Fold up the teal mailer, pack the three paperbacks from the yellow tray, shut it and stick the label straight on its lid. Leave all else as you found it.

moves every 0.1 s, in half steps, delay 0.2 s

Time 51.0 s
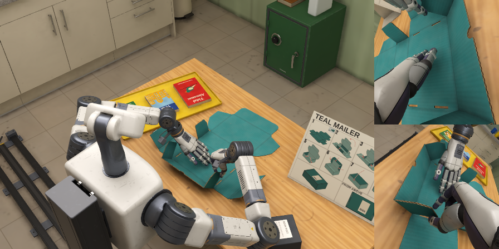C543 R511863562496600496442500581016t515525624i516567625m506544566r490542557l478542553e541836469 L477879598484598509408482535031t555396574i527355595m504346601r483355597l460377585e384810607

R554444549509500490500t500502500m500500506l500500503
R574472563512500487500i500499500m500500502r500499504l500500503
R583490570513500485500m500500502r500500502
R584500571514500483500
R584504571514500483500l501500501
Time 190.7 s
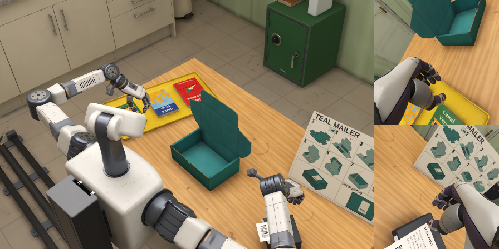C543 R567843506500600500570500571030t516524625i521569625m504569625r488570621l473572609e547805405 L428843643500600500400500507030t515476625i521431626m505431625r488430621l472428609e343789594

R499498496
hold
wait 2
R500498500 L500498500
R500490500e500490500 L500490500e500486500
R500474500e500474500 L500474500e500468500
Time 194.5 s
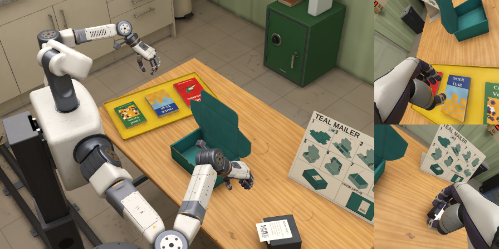C543 R522823513500600500590500543030t516524625i521569625m504569625r488570621l473572609e470784424 L438823689500600499409500541030t515476625i521431626m505431625r488430621l472428609e342768671

B494523483
B496514490
hold
hold
B500500500
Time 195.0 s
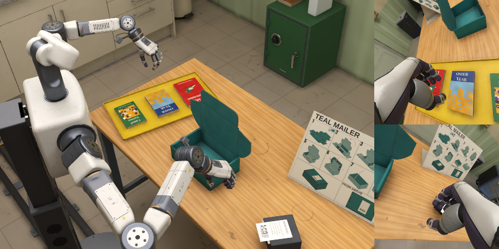C543 R510823514500600500593500536030t516524625i521569625m504569625r488570621l473572609e450785430 L439823697500600499412501548030t515476625i521431626m505431625r488430621l472428609e343768687

Lt500504501i500494500m499498500
Lt500520501i500476498m499485500r499493501l500499500
Lt499539496i500460493m499464496r499475499l498486499
Lt500550485i500454486m500450487r499455492l496466491
Lt499541482i500463484m501456484r500451484l494456481
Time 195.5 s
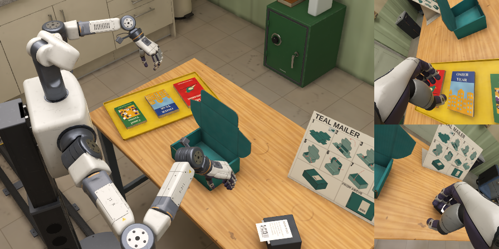C543 R510823514500600500593500536030t516524625i521569625m504569625r488570621l473572609e450785431 L440823696500600500412500548053t515487626i521416625m504422626r487426622l472427609e343768687

Li500478487r501465485l497465478
Lt500509493m500488493l501481484
Lt501504496r500493495l503492491
Lt501500500i500502502m500502502r500502502l503499498
L510506503500494500500t500497502i500501501m500502501
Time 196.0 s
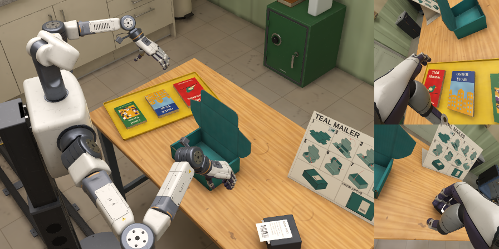C543 R510823514500600500593500536030t516524625i521569625m504569625r488570621l473572609e450785431 L440823696500600500412500548096t514535608i521371608m504372610r487372607l468380589e343768687

L522516505500488500500t500499501m500502501r500501501l500501501
L537528510500480500500t500496503i500502501m500502501r500501501l500500501
L548538513500472500500t500490507i500506504m500504502
L560546517500466500500t500499502i500501501m500499500
L566550517502464501500t500495503i500502502m500501501
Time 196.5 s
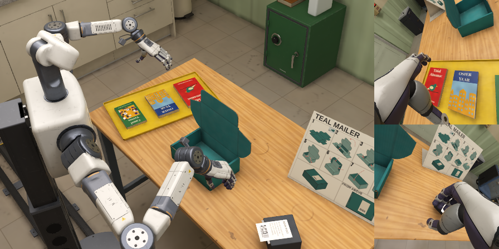C543 R510823514500600500593500536030t516524625i521569625m504569625r488570621l473572609e450785431 L445827698500600499408500539096t515533610i521373609m504373611r487373608l470378587e347771688

L572552519502460501500t500503497i500498499m500499500
L572554519503460499500t500497501i500502501m500502501
L572554519501460498500t500504498i500499500m500500501
L569554520501460498500
L571554521502458501500i500499500
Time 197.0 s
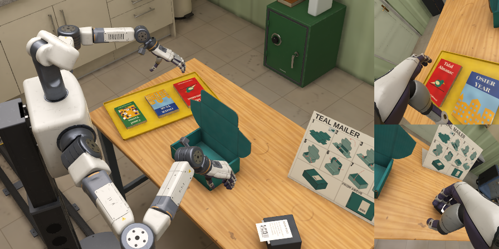C543 R510823514500600500593500536030t516524625i521569625m504569625r488570621l473572609e450785431 L461840702500600500400500507096t515529612i521375611m504374612r487374609l470378588e361778689

L572552519502458501500e574524490
L570550518503462499500e573520488
L564546518503466499500
L552540514503470499500
L541528511502476501500
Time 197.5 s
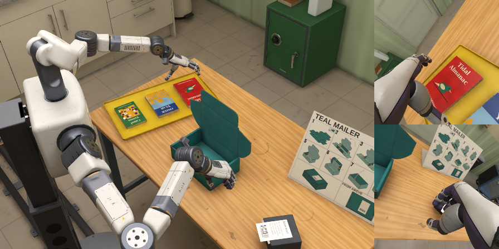C543 R510823514500600500593500536030t516524625i521569625m504569625r488570621l473572609e450785431 L479853707500600499404500474096t515532611i521374611m504374613r487374609l470378588e379784686

L523518507502486501500
hold
L501502503
hold
hold
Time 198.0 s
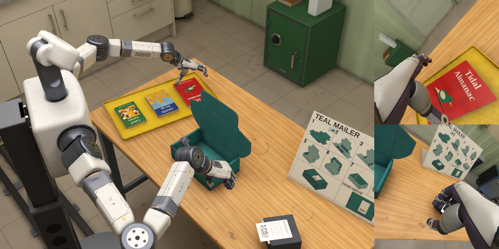C543 R510823514500600500593500536030t516524625i521569625m504569625r488570621l473572609e450785431 L486858709499600500408499460096t515532611i521374611m504374613r487374609l470378588e386787684

L500516500
L500536500
L500556500
L500568500
L500566500
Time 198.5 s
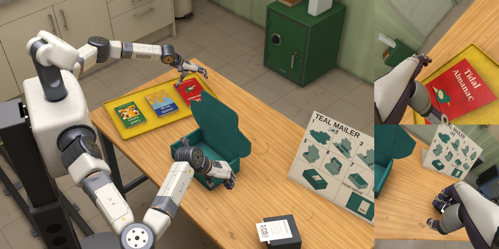C543 R510823514500600500593500536030t516524625i521569625m504569625r488570621l473572609e450785431 L486863709500600500408500460096t515532611i521374611m504374613r487374609l470378588e387788683

L500558500
L500544500
L500532500
L500518500
hold
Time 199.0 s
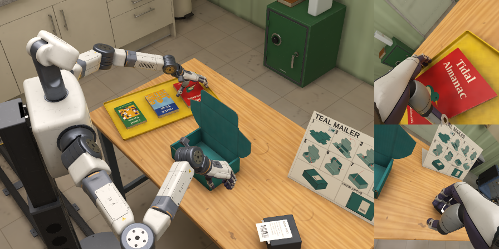C543 R510823514500600500593500536030t516524625i521569625m504569625r488570621l473572609e450785431 L486877709499600500408500460096t515532611i521374611m504374613r487374609l470378588e391796679

hold
hold
Lt500493505i500513509m500513509r500512509l502510509
Lt500487508
Li500513509m500513509r500513509l501510509
Lt500498502i500509505m500514506r500513506l500510508
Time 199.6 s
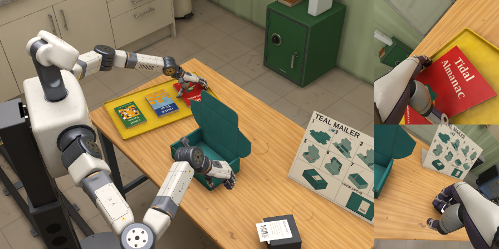C543 R510823514500600500593500536030t516524625i521569625m504569625r488570621l473572609e450785431 L486878709500600500408500460096t515528614i521383618m504382619r487382615l472386595e391797679

Lt500501498i500504501m500502499r500502501l500504503
Lt500499500r500501500
Lt500493503i500505502m500502501r500499500l500502501
Lt499492503r500501500l500503502
Lt499492503i500508504m500506503
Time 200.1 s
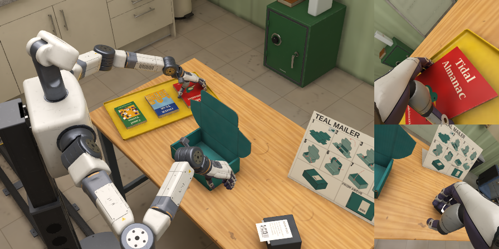C543 R510823514500600500593500536030t516524625i521569625m504569625r488570621l473572609e450785431 L486878709500600500408500460096t516525616i521386619m504386620r487387618l472393600e391797679

Lt498494502i500510504m500506502r500503501
Lt497495502i500512505m500507502
Lt497494502i499513505m500508502r501503501
L500496500
L498476499t497491503i500513505r501504501
L500446500
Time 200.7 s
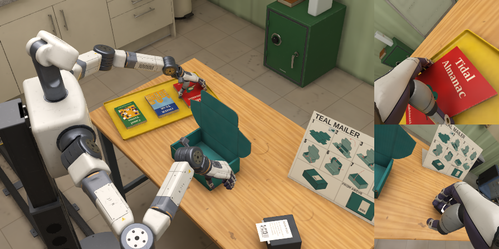C543 R510823514500600500593500536030t516524625i521569625m504569625r488570621l473572609e450785431 L486877709500600500408501460096t516522617i521385619m504386622r487386618l472396602e391797679

L502416501t497489504i500513505r500503501e481458521
L495402490500498500500e473452525
L485398474e458450527
L470418450500496500500e446458525
L455450425500494500500
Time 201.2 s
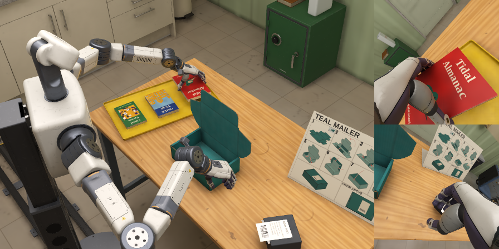C543 R510823514500600500593500536030t516524625i521569625m504569625r488570621l473572609e450784431 L486863709500600500408500460096t515523617i522385620m504387622r488387618l472396602e387789683

L442478406500492500500
L438492398498492499500
L438498396497494501500
L438502396499494502500t499489503i499513504
L438502396499492502500
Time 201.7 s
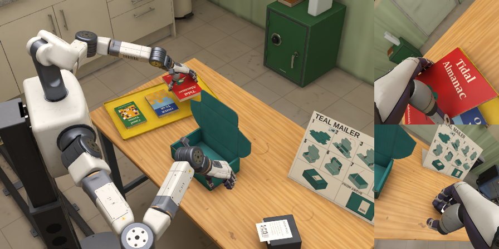C543 R510823514500600500593500536030t516524625i521569625m504569625r488570621l473572609e450784431 L475852690501600501411501455096t515523618i522385620m504387622r488387618l472396602e372783687

L440500399497492501500
L440500399497492501500e487502500
L440500397499492502500
L448500393500492500500t497491503r501504501
L462500389500494500500
